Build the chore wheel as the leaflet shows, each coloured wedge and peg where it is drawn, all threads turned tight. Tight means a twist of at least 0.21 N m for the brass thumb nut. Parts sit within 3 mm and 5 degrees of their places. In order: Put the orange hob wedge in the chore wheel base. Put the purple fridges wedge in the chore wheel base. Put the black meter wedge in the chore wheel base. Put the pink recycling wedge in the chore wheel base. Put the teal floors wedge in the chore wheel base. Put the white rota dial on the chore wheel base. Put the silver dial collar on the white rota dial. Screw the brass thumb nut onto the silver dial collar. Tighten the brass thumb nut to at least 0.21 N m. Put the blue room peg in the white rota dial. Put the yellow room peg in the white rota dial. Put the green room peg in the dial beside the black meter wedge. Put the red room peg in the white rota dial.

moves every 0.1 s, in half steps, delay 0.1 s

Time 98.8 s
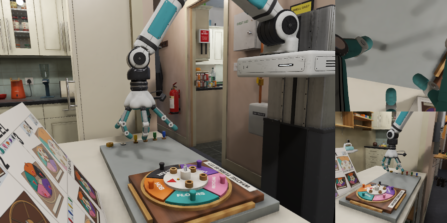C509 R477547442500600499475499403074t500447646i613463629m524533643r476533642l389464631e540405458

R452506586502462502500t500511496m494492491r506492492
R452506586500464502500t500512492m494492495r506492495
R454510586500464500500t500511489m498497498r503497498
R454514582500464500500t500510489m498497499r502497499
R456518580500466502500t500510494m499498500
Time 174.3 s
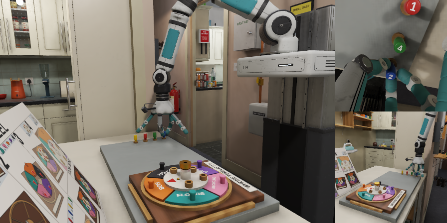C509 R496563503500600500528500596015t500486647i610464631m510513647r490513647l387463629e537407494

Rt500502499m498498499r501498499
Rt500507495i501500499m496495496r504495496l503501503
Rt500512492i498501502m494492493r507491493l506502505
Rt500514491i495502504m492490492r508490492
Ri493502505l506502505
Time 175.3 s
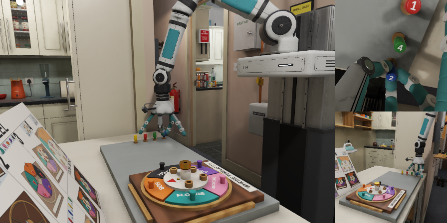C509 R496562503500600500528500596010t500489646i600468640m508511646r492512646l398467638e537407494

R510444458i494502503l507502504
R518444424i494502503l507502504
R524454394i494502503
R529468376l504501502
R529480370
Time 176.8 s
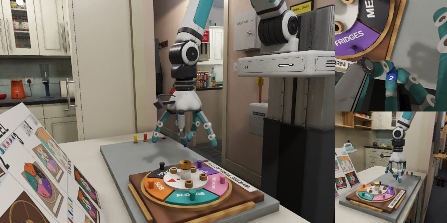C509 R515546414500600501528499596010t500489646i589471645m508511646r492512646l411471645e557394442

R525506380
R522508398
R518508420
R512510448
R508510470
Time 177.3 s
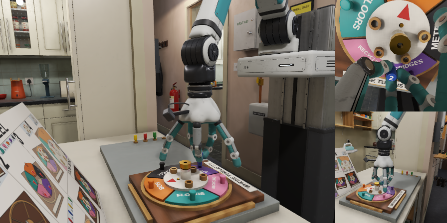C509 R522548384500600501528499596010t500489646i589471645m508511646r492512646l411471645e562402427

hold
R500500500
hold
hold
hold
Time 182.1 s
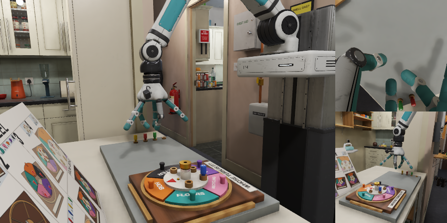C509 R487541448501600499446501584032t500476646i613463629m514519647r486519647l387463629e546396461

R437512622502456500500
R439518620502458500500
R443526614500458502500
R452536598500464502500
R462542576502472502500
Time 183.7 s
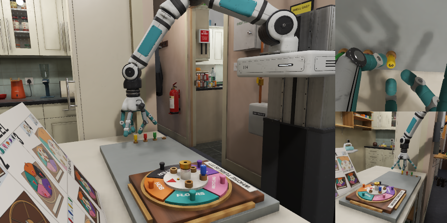C509 R465557489500600500411500545030t500477647i613463629m513519647r486519647l387463629e531416484

R502528498t500505500m497495500r503496500
R504520500t500505500m497495500r503496500
Rt500505500m496495500r503496500
Rt500505500m496495500r503495500
Rt500505500m496495500r504495500
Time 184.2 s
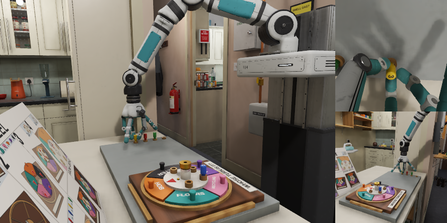C509 R465563489500600500411500545015t500485647i613463629m509512647r490513647l387463629e529420484

Rt500501499m498498499r502498499
Rt500506496i498501502m496495496r504495496l502501502
Rt500511492i495502505m493491492r506492493l506502505
Rt500514492i494502505m492490492r507491493
Ri494502505m493490493l506502505
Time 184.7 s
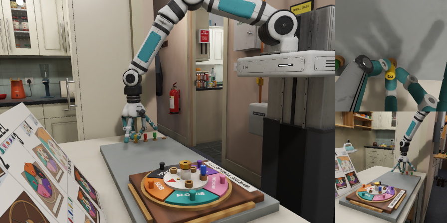C509 R465563489500600500411500545010t500487646i611464631m507510647r492511647l389464631e529420484

Rt500512493i494502505l506502505
Ri494502505l506502505
Ri494502505l506502504
Ri494502504l506502504
R502498498i497501502l507502504
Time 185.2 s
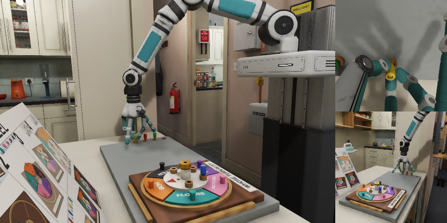C509 R465563489500600500411500545010t500487646i603467638m507510647r492511646l398467638e529420484

Rl507502504
Ri498501501l507502504
Rl507502504
hold
R502492500i496501502
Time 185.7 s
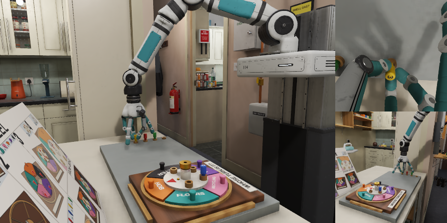C509 R465563489500600500411500545010t500487646i597469641m507510647r492511646l408470644e529420484

R502476500
R506458492
R518438468i497501502
R534432440
R550442410
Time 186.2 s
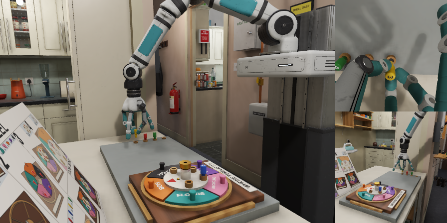C509 R467554486500600500411500546010t500487646i593470643m507510647r492511646l411471645e532413482

R561460390
R565474382
R565484380i501500499
R565490380
R565494382
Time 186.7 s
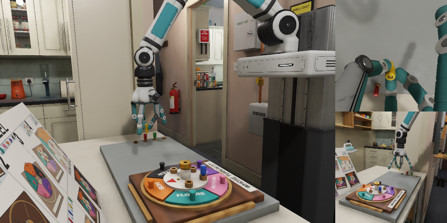C509 R483544456500600500411500545010t500487646i592470645m507510647r492511646l411471645e542399467

R567496382i498500500
R565498382
R565500382i497501501
R565504382
R565506384
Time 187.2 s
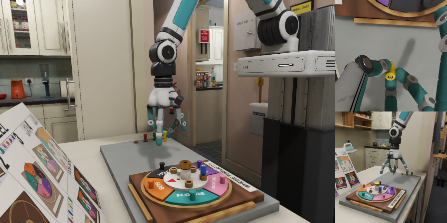C509 R500544423500600501411499546010t500487646i590471644m507510647r492511646l411471645e551396449

R561508390
R552512406
R540516426
R526520452
R514518474
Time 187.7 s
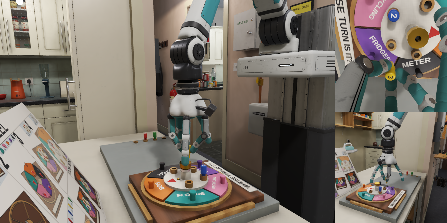C509 R516547395500600501411500546010t500487646i589471645m507510647r492511646l411471645e558400433

R506510492
R502500500
hold
hold
hold
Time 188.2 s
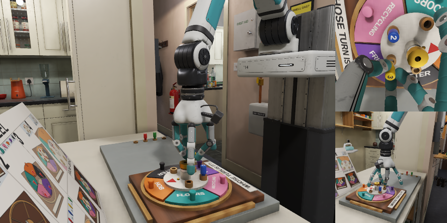C509 R518550391500600500411500545010t500487646i589471645m507510647r492511646l411471645e558402430

hold
R500498504
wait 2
R500500502
R500502502
R500506502
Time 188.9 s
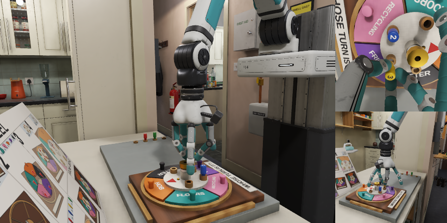C509 R517550391500600500411500545010t500487646i589471645m507510647r492511646l411471645e558402430

R500510504
R502512504
R502510502
R502508502
R502506502
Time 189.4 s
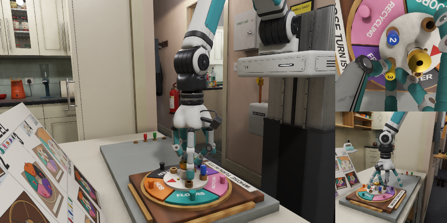C509 R517553391500600500411500545010t500487646i589471645m507510647r492511646l411471645e557404429

hold
hold
hold
Rt500506497m497495497r503495497
R500496504t500499500m500499500r500499500
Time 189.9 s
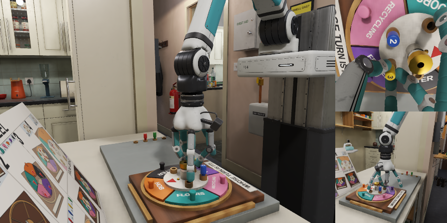C509 R517554391500600500411500545010t500487646i589471645m507510647r492511646l411471645e557405429

Rm500501500r500501500
Rm500501500r500501500
Rt500500499m500501499r500501499
Rt500499499m501501499r499501499
Rt500495499i502499499m503504499r497504499l498500499
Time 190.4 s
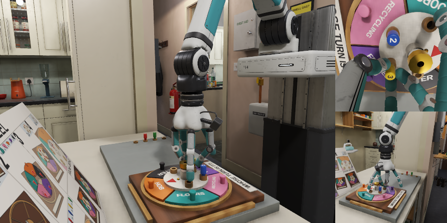C509 R517554392500600500411500545014t500485646i589471645m508511647r491512647l411471645e557405429

Rt500492500i511496494m506508500r496506500l488496493
Rt500494501i516495491m505506501l482494489
Rm503504501l482494488
R502494502t500498500i512496491m501502500r499502500
R502480502t500498500i509497492m501502500r499502500l494498495
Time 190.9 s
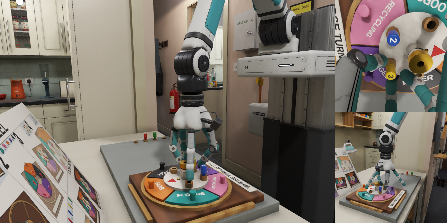C509 R517554392500600500411500545028t500478647i604466637m513518647r487518646l393465635e557405429

R500464510500498500500l496499496
R490458542500490500500l497499497
R476462580500482500500i502499498l497499497
R467472612500474500500
R463482628500470500500
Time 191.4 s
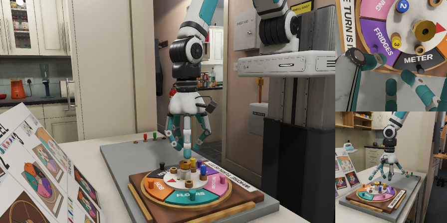C509 R514545403500600500407500536032t500476646i612464630m514519647r486519646l390464632e558398436

R463490632500468500500l497499497
R463494632500468500500i501500500
R461496634502468500500
R463498634502468500500
R463500634502468502500
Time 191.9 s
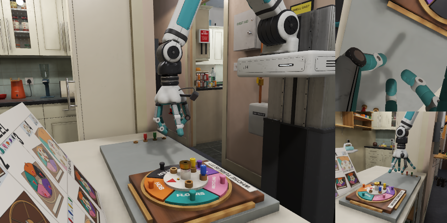C509 R503543439500600499400501506032t500476646i613463629m514519647r486519646l389464631e552392456

R461502634502470502500
R461506634502470500500
R461510634502468500500
R463516630502468500500
R463524624502470500500
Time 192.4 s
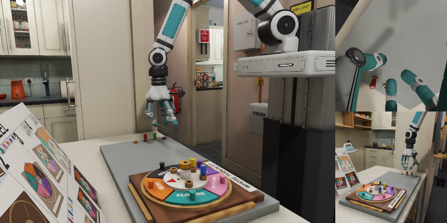C509 R492545476500600499403500476032t500476646i613463629m514519647r486519646l389464631e546394475

R470534604502476502500
R478540580502482502500
R488538548502488500500
R494532522502494500500
R498518506
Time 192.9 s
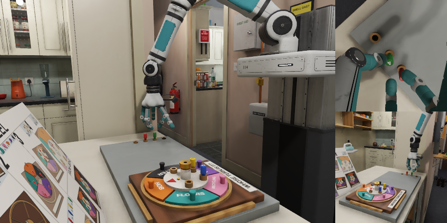C509 R486555498501600499409500459032t500476646i613463629m514519647r486519646l389464631e539404490

R502506500
hold
R502498500
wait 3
R502498498
hold
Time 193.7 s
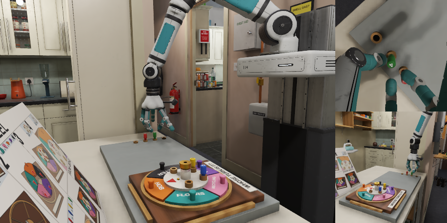C509 R485556498500600500409500459032t500476646i613463629m514519647r486519646l389464631e537406490

hold
hold
R504512500t500503500m498497500r502498500
R506524500t500505500m497496500r502496500
R504528502m497496500r502496500
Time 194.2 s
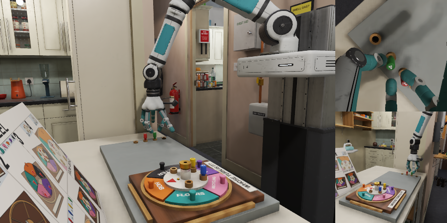C509 R486558498500600500409500459030t500477647i613463629m513518647r487519646l389464631e537407490

R502526502t500505500m496495500r503496500
R502514500t500505500m496495500r503496500
Rt500505500m496495499r503496500
R502498500t500505500m496495499r503496500
Rt500505500m497495500r503496500
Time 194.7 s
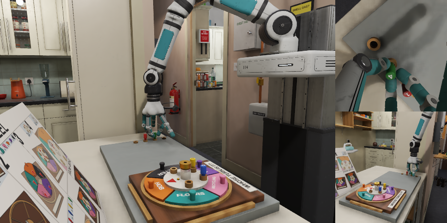C509 R486563498500600500409500459015t500485647i613463629m508512647r490513647l389464631e534411490

Rt500501500m497496500r503496500
Rt500503498m498497498r502497498l499500499
Rt500508495i497501503m495494495r504494495l501500501
Rt500514491i494502505m493492492r507491492l504501504
Ri494502506l506502505
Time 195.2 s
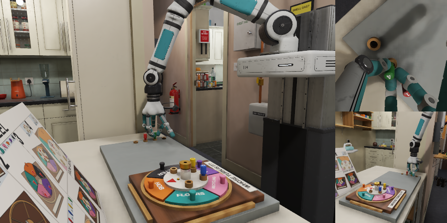C509 R486563498500600500409500459010t500486647i612464630m507509647r492511647l390464632e534411490

Ri494502505m494491494r507491494l507503506
Rt500512493i494502505l506502505
R502484500i494502505l506502504
R502464498i494502504m493491494l504501503
R506444476
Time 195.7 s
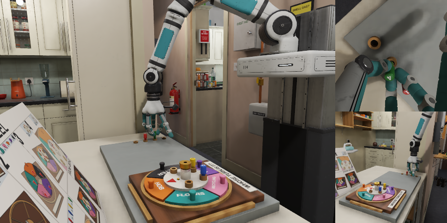C509 R486561498500600500409500459010t500487646i603467638m507509646r492511646l399467639e535410490

R510432448r507490494l503501502
R516438414i495501503l501500501
R521454386i494502503
R525470372i494502503l501500500
R525480368i496501502l501500500
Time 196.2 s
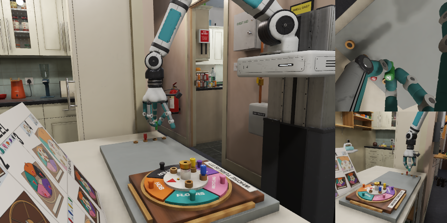C509 R490546477500600501409500459009t500487646i595469643m507509646r492511646l401468641e543397479

R525488368i496501502m493491493
R525492368i496501502l503501502
R525496368l505502503
R523498366
R523502366t500512494l502501501
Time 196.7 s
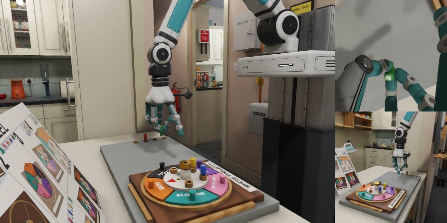C509 R496544440500600501409500459009t500487646i590471645m507509646r492511646l405469643e548395459

R523502368r507490493l501501501
R525504370
R523508372
R519512388t500512493l500500499
R516516408
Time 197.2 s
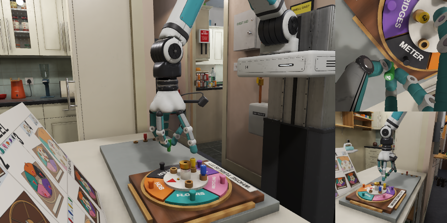C509 R502545403500600501409500459009t500487646i589471645m507509646r492511646l407470644e552400440

R512518436
R508520462l503501501
R502512484
hold
R500498502
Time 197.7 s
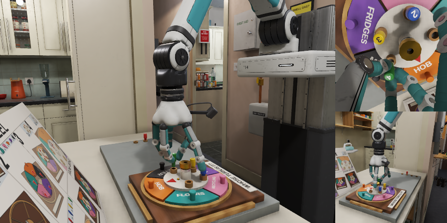C509 R505550390500600501409500459009t500487646i589471645m507509646r492511646l410471644e553407431

R502498504498500500500
hold
R500498502
hold
R500500502
R500502502
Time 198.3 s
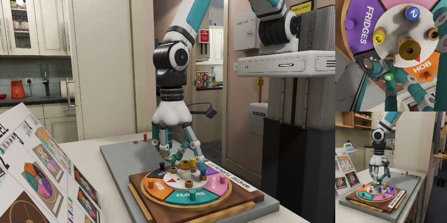C509 R505550390500600500409500459009t500487646i589471645m507509646r492511646l410471645e553407431

R500506502
R502508504
R502510504
R502510504
R502514502m494492495r506490494
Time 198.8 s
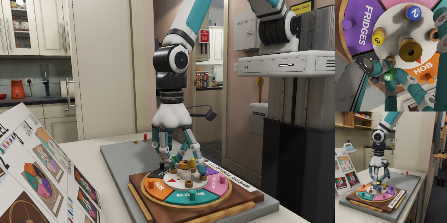C509 R504552390500600500409500459008t500487646i589471645m505508645r492511646l410471645e552408430

R500510502t500512493m498497498r506488493
Rm497497498r506494496
R502498504t500495503i512496493m503506504r500505503l488496494
Rt500498504i524493484m500502504r502503503l477492484
Rt500500503r503501502
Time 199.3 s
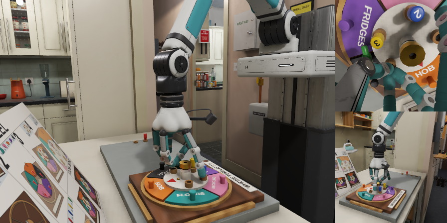C509 R504554390500600500409500459003t500491645i594469643m506506645r492507645l404469642e552410430

Rt500503501i514496489m497498501r504497500
Rt500505500m495495502r505495501
Rr505494501
Rt500507496i500499500m494494495r506494495l501500501
Rt500511494i498500502m490489493r508491492l503501503
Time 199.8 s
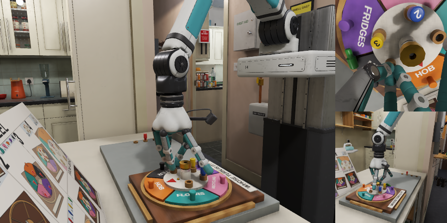C509 R504554390500600500409500459000t500494648i611464631m506506651r493507650l387463629e552410430

Rt500509495i493502506m492492495r507493494l506502505
Rt500505498i492503506m494495497r505496497l506502505
Rt500504498i495502504l506502505
Rt500503498i500501500m494495497r505496497
Ri499500500m495497498l503501503
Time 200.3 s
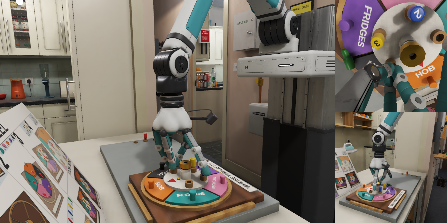C509 R504554390500600500409500459000t500494647i603466637m505504650r493506649l394466635e552410430

Ri500500499l501500501
Rm495497497
Ri501500500l501500500
Ri500500501m494496497r505496497l501501501
R500494504500498500500t500503497i499500501m495496497
